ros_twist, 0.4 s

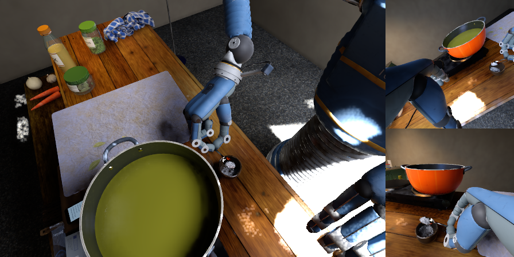R 765 -108 44, 18 51 -84, 98 -9 15, 0, tips 29 62 176, 34 85 178, 11 71 108, -18 66 96. L 643 214 189, 0 0 -100, -100 0 0, 154, tips 27 17 196, 37 -167 198, 7 -168 200, -22 -169 194. Camera 958 172 649, -24 -52 -82, -87 50 -6

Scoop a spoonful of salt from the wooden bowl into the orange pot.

right_twist: {linear: {x: -0.011, y: 0.026, z: -0.009}, angular: {x: 0.67, y: 0.06, z: -0.01}}
right_gripper: {position: 0.000}
right_thumb: {thumb_x: 0.000, thumb_y: 0.004, thumb_z: -0.001}
right_index: {index_x: 0.000, index_y: 0.000, index_z: 0.000}
right_middle: {middle_x: 0.000, middle_y: 0.000, middle_z: -0.005}
right_ring: {ring_x: 0.000, ring_y: 0.003, ring_z: -0.005}
left_twist: {linear: {x: 0.000, y: -0.002, z: 0.000}, angular: {x: 0.00, y: 0.00, z: 0.00}}
left_gripper: {position: 0.154}
left_thumb: {thumb_x: 0.000, thumb_y: 0.000, thumb_z: 0.000}
left_index: {index_x: 0.000, index_y: 0.000, index_z: 0.000}
left_middle: {middle_x: 0.000, middle_y: 0.000, middle_z: 0.000}
left_ring: {ring_x: 0.000, ring_y: 0.000, ring_z: 0.000}
